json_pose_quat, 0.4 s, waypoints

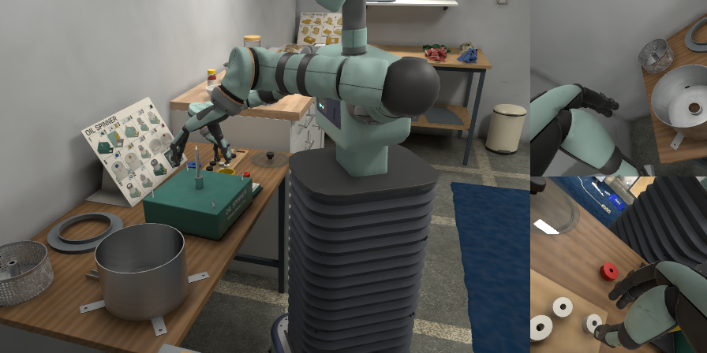R 326 -481 799, -1 -1 -100, -71 71 0, 30, tips 13 18 105, 20 61 105, 5 61 106. L 460 289 1145, 0 0 -100, -100 8 0, 81, tips 13 10 103, 18 -89 104, 3 -90 105. Base. Camera 521 1125 1501, -20 -88 -43, -97 23 -1
{"right": {"position": [0.326, -0.481, 0.799], "rotation": [0.004, 0.382, -0.924, 0.002], "gripper": 0.030, "thumb": [0.013, 0.018, 0.105], "index": [0.020, 0.061, 0.105], "middle": [0.005, 0.061, 0.106]}, "left": {"position": [0.460, 0.289, 1.145], "rotation": [0.000, -0.677, 0.736, -0.001], "gripper": 0.081, "thumb": [0.013, 0.010, 0.103], "index": [0.018, -0.089, 0.104], "middle": [0.003, -0.090, 0.105]}, "base": [0.000, 0.000, 0.000]}

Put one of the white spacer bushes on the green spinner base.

{"right": {"position": [0.328, -0.479, 0.762], "rotation": [0.004, 0.383, -0.924, 0.002], "gripper": 0.021, "thumb": [0.013, 0.024, 0.104], "index": [0.020, 0.057, 0.105], "middle": [0.005, 0.055, 0.105]}}
